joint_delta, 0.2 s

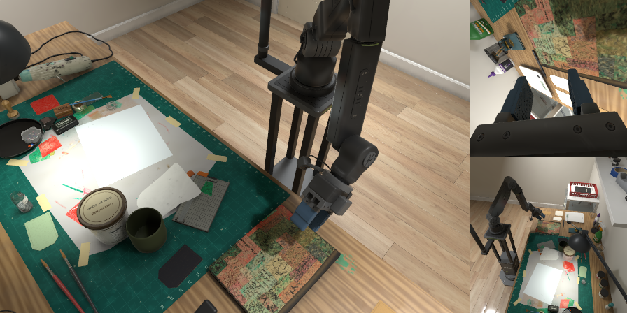R joints -46 35 130 -116 38 79, 363 265 129, 72 -5 -69, -67 18 -72, 50. Camera 725 417 768, -45 -46 -76, -71 70 0

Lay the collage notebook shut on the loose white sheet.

R518552495365538540500
